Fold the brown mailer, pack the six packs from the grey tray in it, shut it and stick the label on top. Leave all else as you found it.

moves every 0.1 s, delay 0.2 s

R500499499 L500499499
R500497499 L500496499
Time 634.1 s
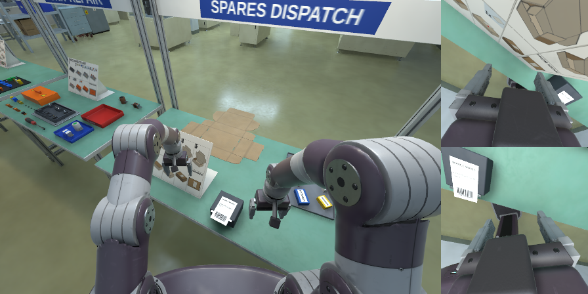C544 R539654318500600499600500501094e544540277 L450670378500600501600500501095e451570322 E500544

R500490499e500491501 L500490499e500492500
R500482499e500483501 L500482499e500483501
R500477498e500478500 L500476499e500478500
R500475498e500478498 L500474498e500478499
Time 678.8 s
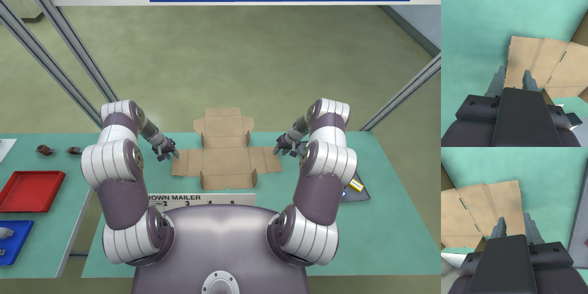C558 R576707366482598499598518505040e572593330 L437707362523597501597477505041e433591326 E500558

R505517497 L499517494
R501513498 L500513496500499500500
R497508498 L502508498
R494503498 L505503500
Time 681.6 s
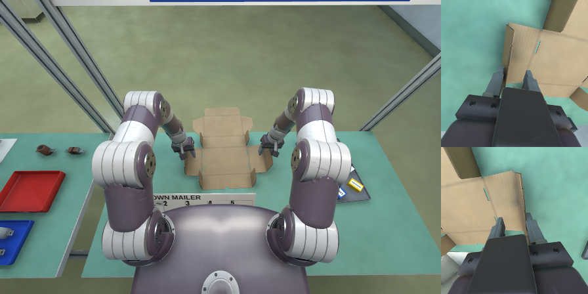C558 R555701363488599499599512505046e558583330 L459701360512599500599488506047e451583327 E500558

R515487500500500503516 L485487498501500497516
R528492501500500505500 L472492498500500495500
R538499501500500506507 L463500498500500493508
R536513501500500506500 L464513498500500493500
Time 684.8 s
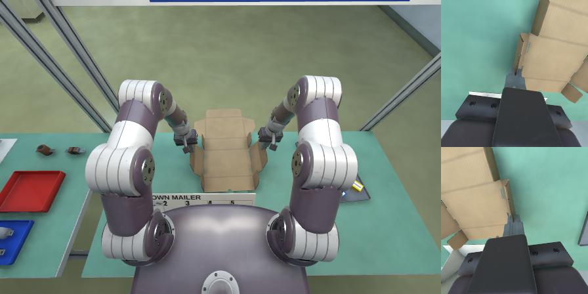C558 R549686363493600500600507505002e553570326 L465687361508600501600492505002e455571323 E500558

R507498500499499506528 L494498499500500494518
R515494500 L485493498500500494500
R516487499500500502516 L484487497500500498516
R513478499500500498500 L487479498500500501500
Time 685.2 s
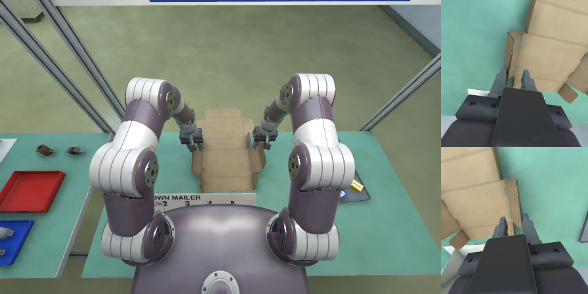C558 R547685362493600500600507505034e548569324 L468685361507600500600493506035e460570321 E500558

R509474499500500496500 L490474498500500504500
R505482499 L495482499
hold
L500499500
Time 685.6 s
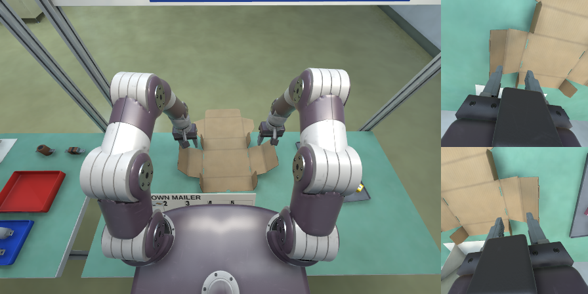C558 R552676363496600500600504506050e551563322 L463676361505600501600495505051e457563318 E500558

hold
hold
hold
R499498497
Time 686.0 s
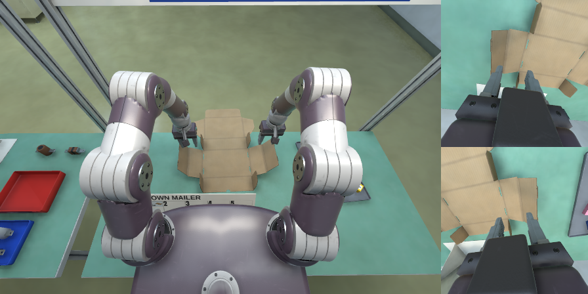C558 R552676363496600500600504506050e551562321 L463676361504600500600496506051e457563318 E500558

hold
hold
hold
R487506497500485499487 L502506491499512500507
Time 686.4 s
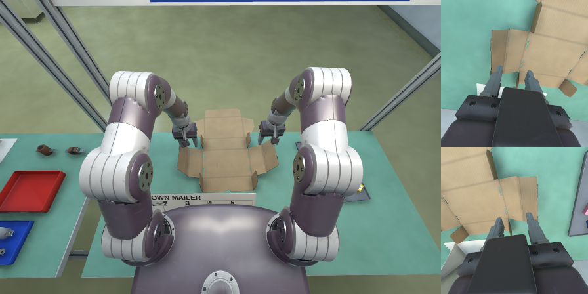C558 R552675363496600500600504505050e551562321 L463676361504600500600496505051e457563318 E500558

R475513495501471499477 L505512482497525499512
R469516494501464499500 L506515478496530499500
R467516493501463499490 L506515478497531499505
R468516494501463499500 L507515478497531499500
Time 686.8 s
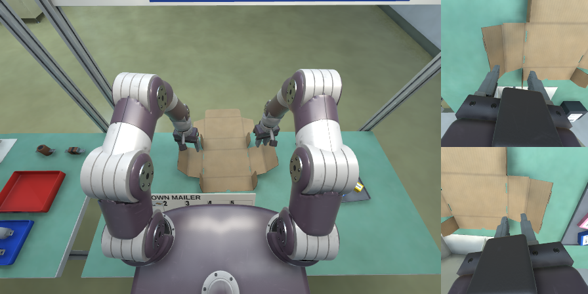C558 R545679362497600499594503533027e547564322 L464679356504600496598495481063e457564318 E500558

R469516494501463499491 L508514477497530499507
R469519494501463499500 L508513478497530498500
R470521495501464500493 L510512478497531497506
R474524496500469500500 L511510476497534496500
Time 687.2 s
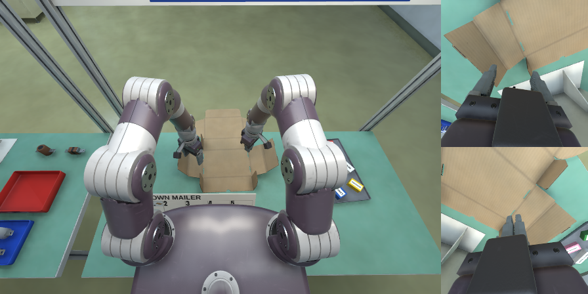C558 R533686359499600499566501575006e538569324 L467685348502600491582493444075e461567319 E500558

R479526497500474500500 L512509473497536495508
R482529497501477500500 L513509474497535494500
R484533498501479501500 L512510476497532495506
R487533499501483501500 L509512481498523496500
